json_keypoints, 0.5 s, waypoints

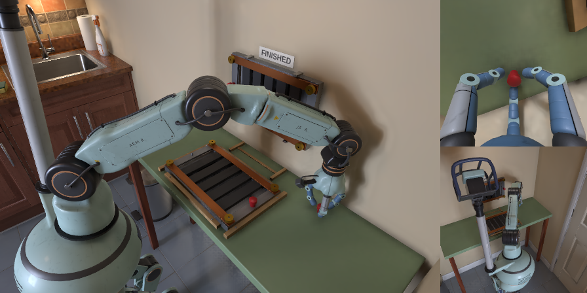R 512 -385 26, 0 0 -100, 85 53 0, 36, tips 0 -26 147, 23 13 146, -23 13 146. Base. Camera -75 -644 677, 49 64 -59, 78 -62 -2
{"arm": {"points": [511.9, -384.9, 145.7, 488.2, -399.6, 25.7, 535.8, -370.2, 25.8], "thumb": [0.0, -25.8, 146.8], "index": [22.5, 13.1, 146.3], "middle": [-22.6, 13.2, 146.4]}, "base": [0.0, 0.0, 0.000]}

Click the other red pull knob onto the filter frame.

{"arm": {"points": [511.9, -385.0, 145.9, 500.4, -392.2, 25.9, 523.8, -377.7, 25.9], "thumb": [0.0, -15.6, 146.8], "index": [15.8, 9.6, 146.3], "middle": [-14.9, 8.2, 146.4]}, "base": [0.0, -0.1, 0.000]}
